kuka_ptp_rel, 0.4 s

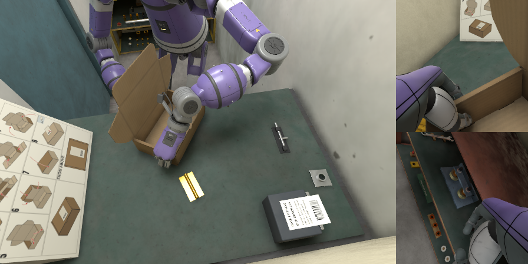R joints 31 29 -60 88 14 -45 -6, 310 -101 575, 0 -33 -94, 50 82 -28, 16, tips 17 25 106, 17 69 108, 6 44 74, -10 40 66. L joints 83 60 -72 106 53 -52 51, 543 212 907, -2 -17 -98, -100 8 0, 4, tips 16 -35 124, 24 -54 126, 5 -54 125, -12 -55 120. Torso joints 446. Base. Camera 791 442 1557, -49 -20 -85, -34 94 -3

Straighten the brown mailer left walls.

R: PTP_REL {A1 0.01, A2 0.06, A3 0.02, A4 0.13, A5 0.00, A6 -0.06, A7 0.01}
R: GRIP(15.7)
L: PTP_REL {A1 3.63, A2 -3.79, A3 -3.02, A4 -4.09, A5 12.86, A6 3.59, A7 -20.90}
L: GRIP(0.0)
L: SET_thumb({thumb_x -1.0, thumb_y 0.0, thumb_z -0.1})
L: SET_index({index_x -0.9, index_y 1.1, index_z -1.1})
